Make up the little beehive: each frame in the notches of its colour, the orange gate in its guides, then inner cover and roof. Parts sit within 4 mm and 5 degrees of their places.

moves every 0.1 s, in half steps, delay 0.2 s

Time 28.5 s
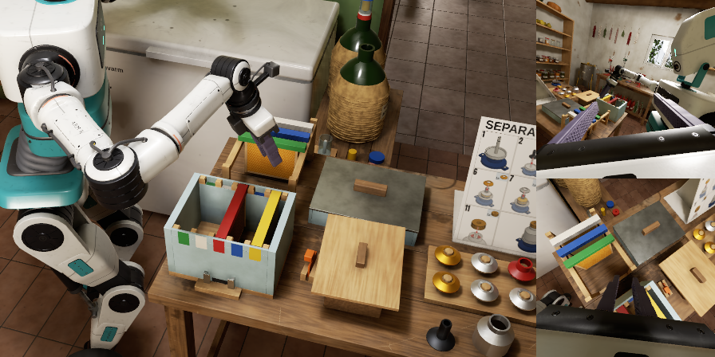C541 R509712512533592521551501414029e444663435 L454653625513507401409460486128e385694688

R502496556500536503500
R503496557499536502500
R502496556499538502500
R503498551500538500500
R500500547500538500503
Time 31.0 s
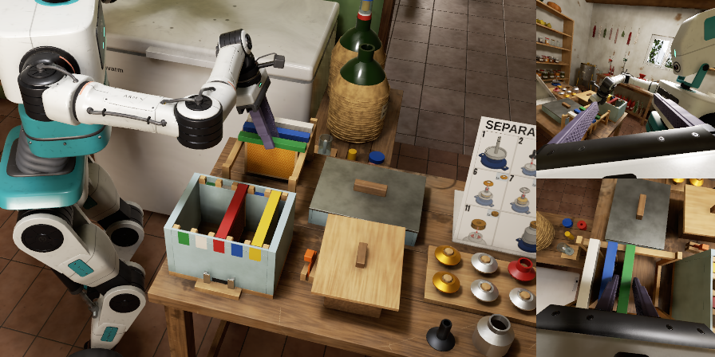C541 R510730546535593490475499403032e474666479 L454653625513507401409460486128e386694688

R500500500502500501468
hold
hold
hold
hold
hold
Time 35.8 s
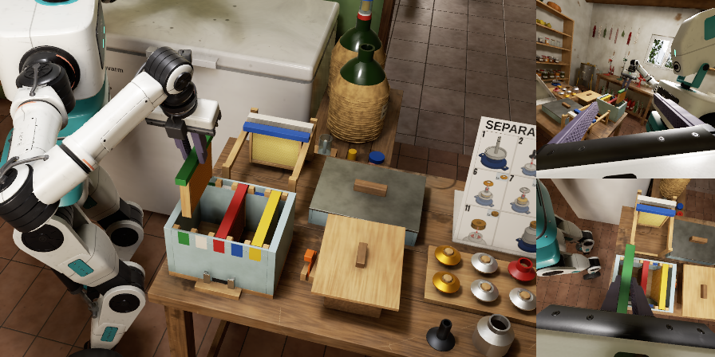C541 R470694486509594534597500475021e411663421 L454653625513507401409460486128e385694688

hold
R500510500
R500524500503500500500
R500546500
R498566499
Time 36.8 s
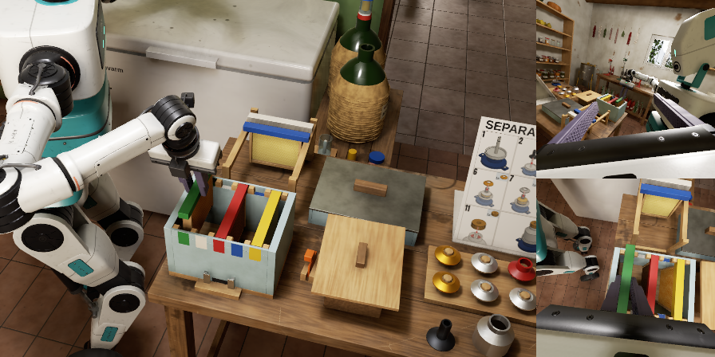C541 R470717486508593535597501475021e403663420 L454653625513507401409460486128e385694688

R500526500
R500522500
R498518499500500500510
R500510500500500500505
hold
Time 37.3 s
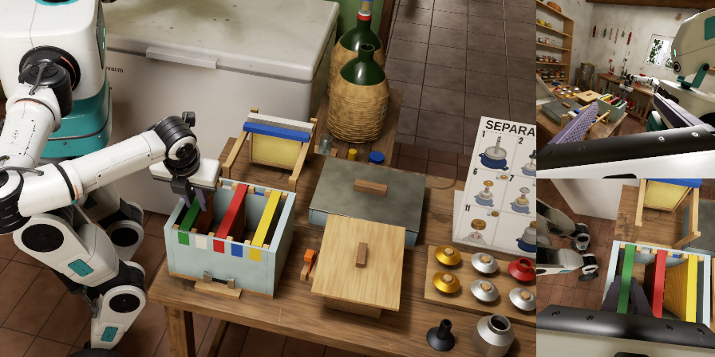C541 R470726486508593535597501475021e402663420 L454653625513507401409460486128e385694688

hold
hold
hold
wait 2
R500488500
R500474500
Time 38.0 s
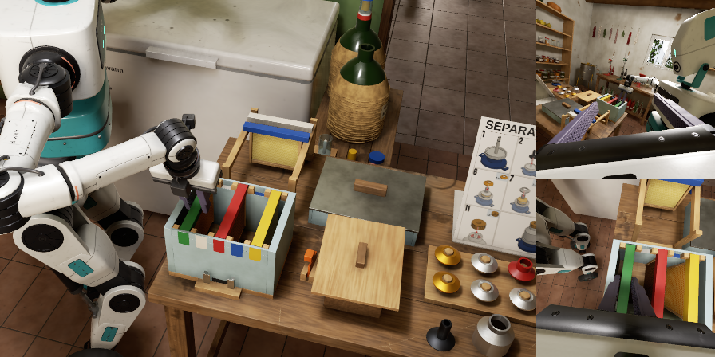C541 R470727486508593535597501475026e402663420 L454653625513507401409460486128e385694688

R504458508
R508448516
R514458525500506500500
R521474530501514498500
R521484535501524498500
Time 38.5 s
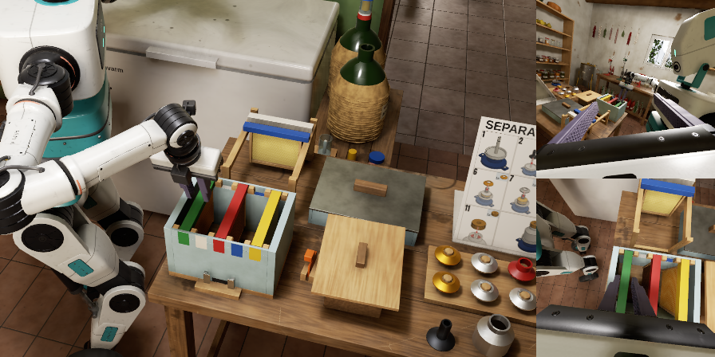C541 R471719488509593535597501475026e404663420 L454653625513507401409460486128e385694688

R525488538501532498500
R528490543501536498500
R533492551501536498500
R535496555501536498500
R538496557501538498503
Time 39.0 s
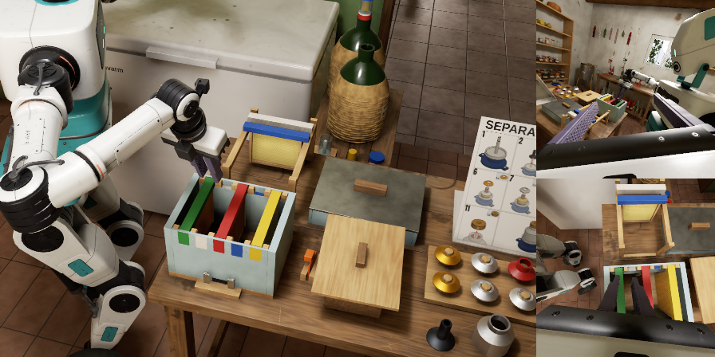C541 R477714498518593532588500452026e414663422 L454653625513507401409460486128e385694688

R537496559502538497500
R537496559502538497500e578494539
R535496557501538498500e582488547
R536494556501538498500
R536496556501538498500
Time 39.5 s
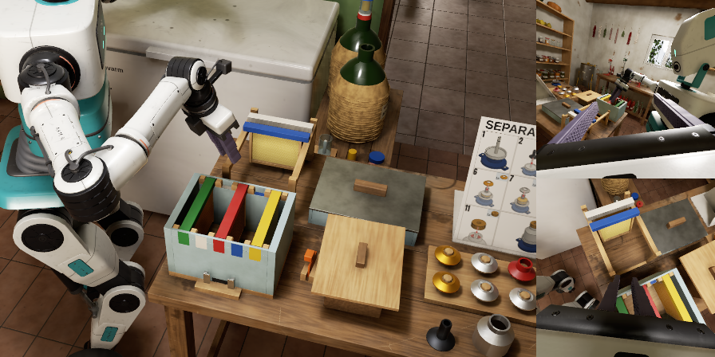C541 R486713512529592526568499427026e436663430 L454653625513507401409460486128e385694688

R535496557501538498500
R535496557502538497500
R535496557502538497500
R535496555501538498500
R535496555501536498500
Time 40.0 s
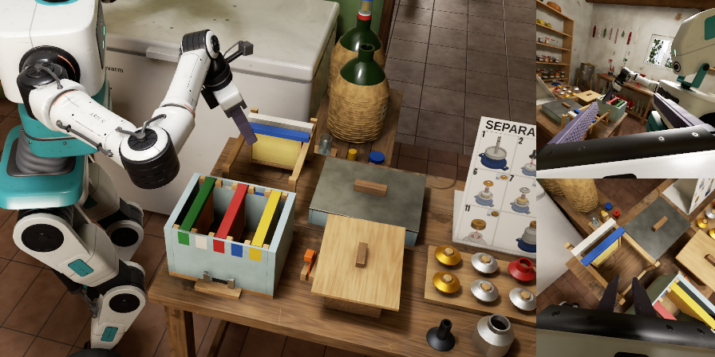C541 R497711530538592513534499406029e458661448 L454653625513507401409460486128e385694688

R533496553501536496500
R530498551501538496503
R528502547501538498500
R525504540501534498500
R520506534502528497500
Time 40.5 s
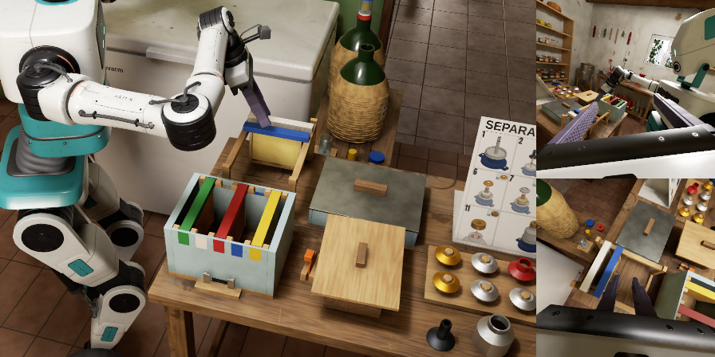C541 R506710543542591500502499400029e471659472 L454653625513507401409460486128e385694688

R516512529501522498500
R516528526501512498500
R514542525
R508540516
R502528504
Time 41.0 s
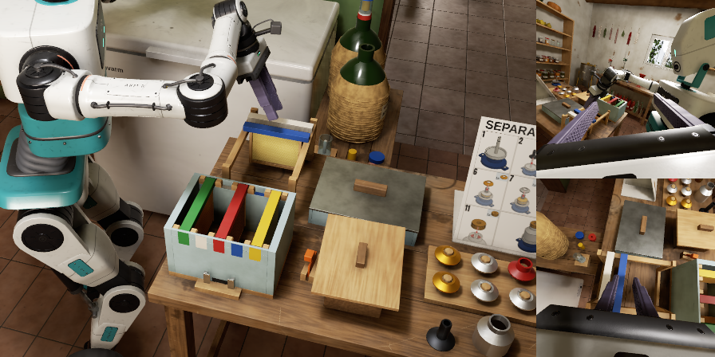C541 R512713554541591489475500403032e475660487 L454653625513507401409460486128e385694688

R500516500
R500504500500500500500
hold
hold
hold
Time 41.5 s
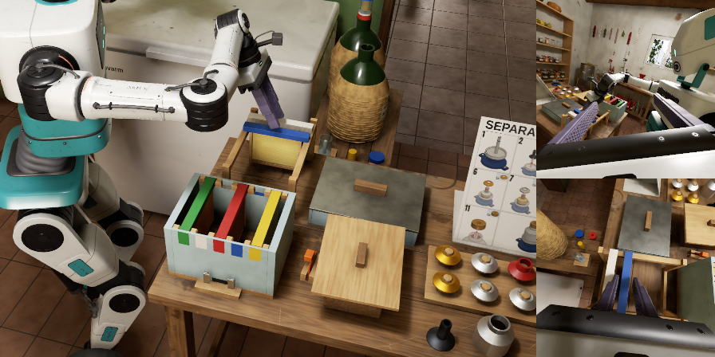C541 R513721556541590489474500403032e475663489 L454653625513507401409460486128e385694688

R500508500
R500518500
R500530500
R500536500
R500532500
R500522500502500501500e500504500
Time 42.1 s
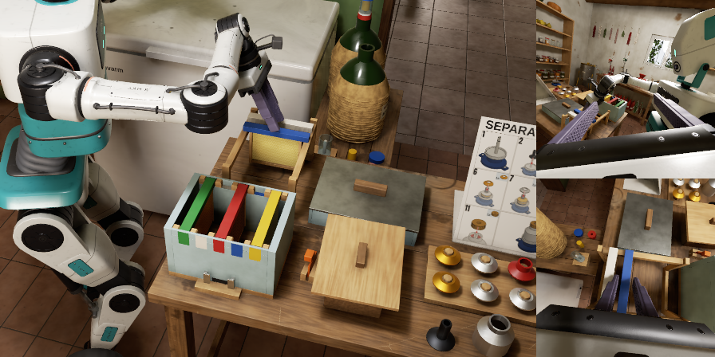C541 R513724556541590489474500403032e475665489 L454653625513507401409460486128e385694688

R498510499
R500502500
hold
R500500500500500500468
hold
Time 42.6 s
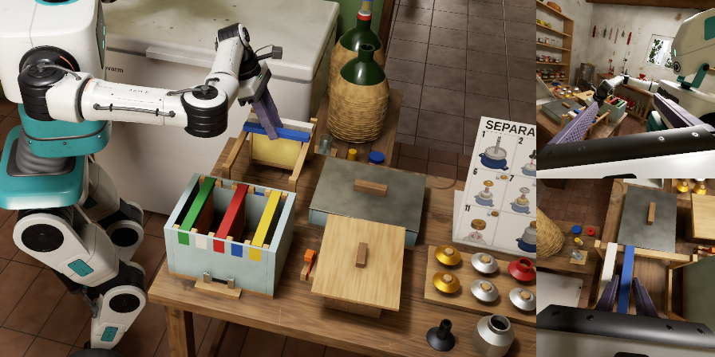C541 R513730556541591490474501403032e475667489 L454653625513507401409460486128e385694688

hold
hold
hold
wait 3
R500490500
R500476500
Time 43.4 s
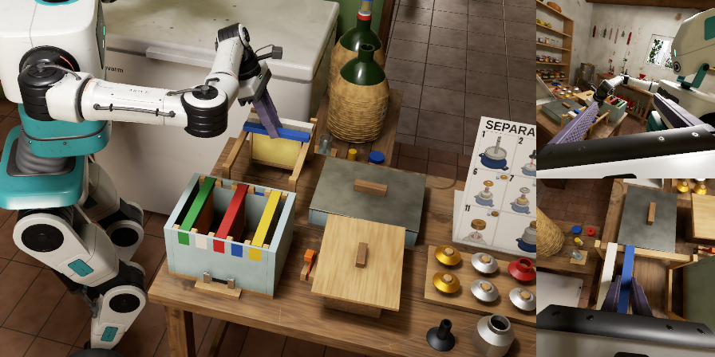C541 R513730556541591490474501403021e475667489 L454653625513507401409460486128e385694688

R500452500
R500430500
R500412500
R500404500
R500408497e495446506
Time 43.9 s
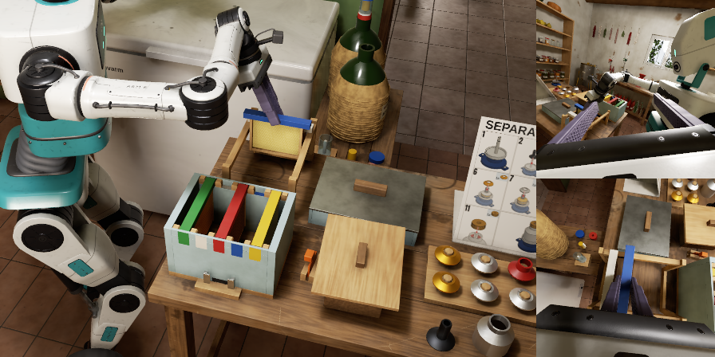C541 R513717556541591490474501403021e475662489 L454653625513507401409460486128e385694688

R499418494e490434500
R497438480500498500500e487446483
R495458466500494500500e486462465
R496474465500484500500e486474455
R496484468499474502500e484484447
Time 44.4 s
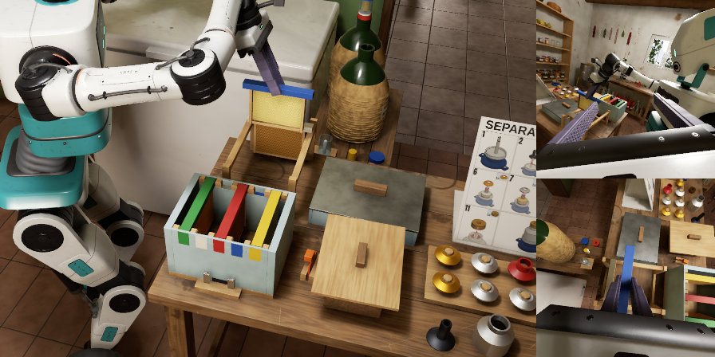C541 R512696553541591490475500403021e473647488 L454653625513507401409460486128e386694688

R494490464499470502500
R492490457500468500500
R492490450500466500500
R490492446500464500500
R488494442499464502500
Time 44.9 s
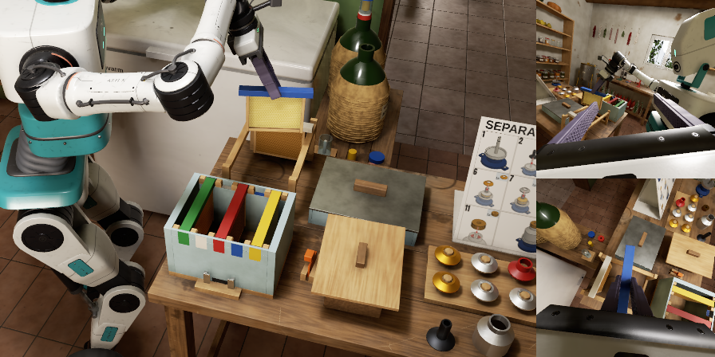C541 R511691542542591501502500400021e468644471 L454653625513507401409460486128e385694688

R489492440499464502500
R489492440500466500500
R489492440500466500500
R489494440499464502500
R487494439499464502500
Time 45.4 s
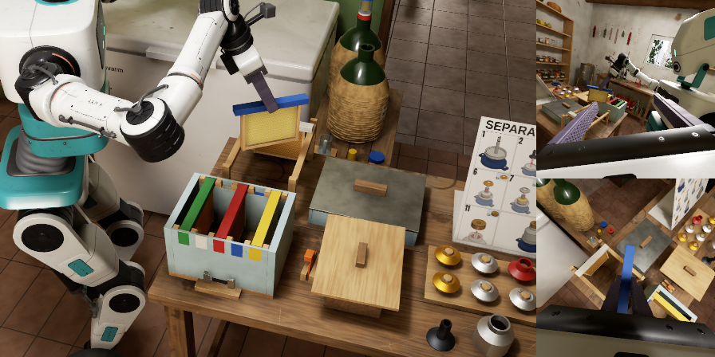C541 R508689526540591515535500406021e458650450 L454653625513507401409460486128e385694688

R487492439500466500500
R486492441500464500500
R486492441500464500500
R487494439499464502500
R487494439499464502500
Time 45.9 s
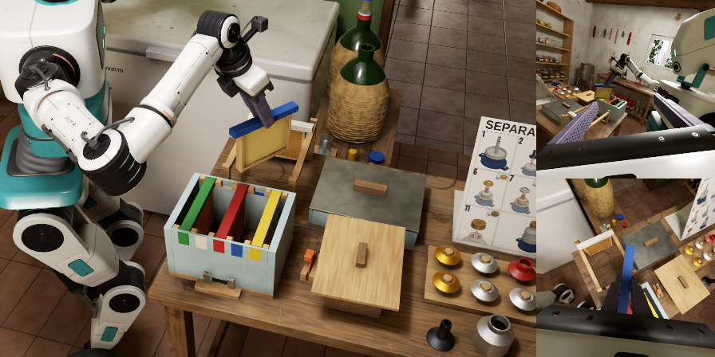C541 R504687509532591528565501424021e443655435 L454653625513507401409460486128e385694688

R487494439498466499500
R488494442498466499500
R487496446500464500500
R490500453500464500500
R490504459500466500500
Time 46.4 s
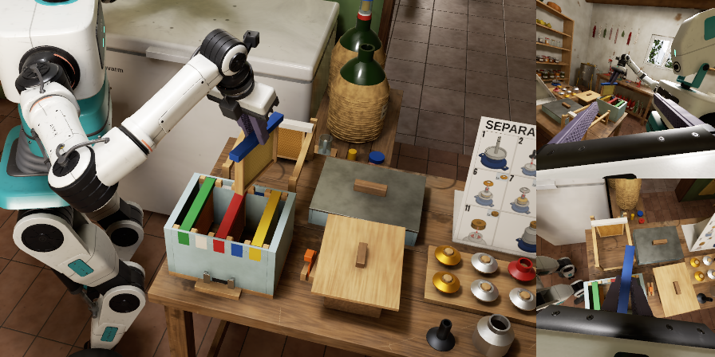C541 R501685492521591537587501450021e433659429 L454653625513507401409460486128e385694688

R490506463499474502500
R492512467497482500500
R494526471498490499500
R496540475
R498538486
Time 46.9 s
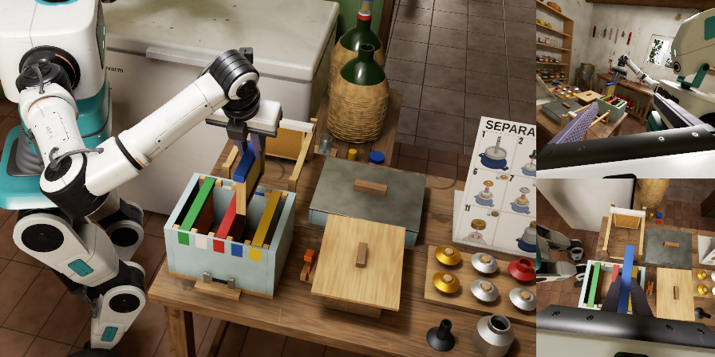C541 R498687482511591541596501473021e430660427 L454653625513507401409460486128e385694688

R500526497
R500514500
hold
hold
hold
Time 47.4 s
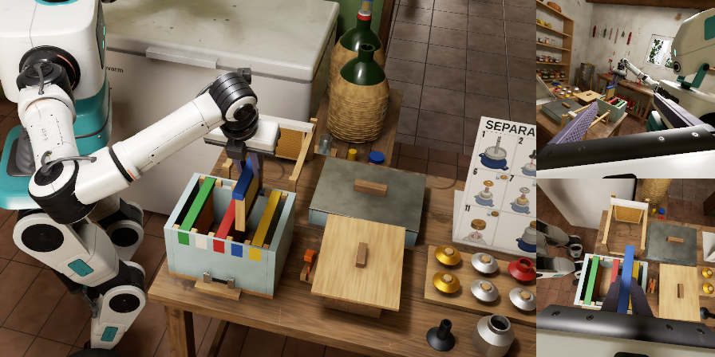C541 R498695479510591541597501474021e426662425 L454653625513507401409460486128e385694688

R500510500
R500524500
R500548500
R500568500
R500582500
R500588500
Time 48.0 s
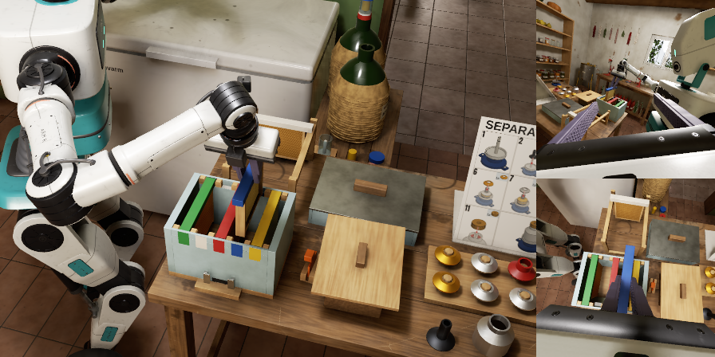C541 R498699479510591541597501474021e424663425 L454653625513507401409460486128e385694688

R500574500
R501552498
R500536500
R500528500
R500524500
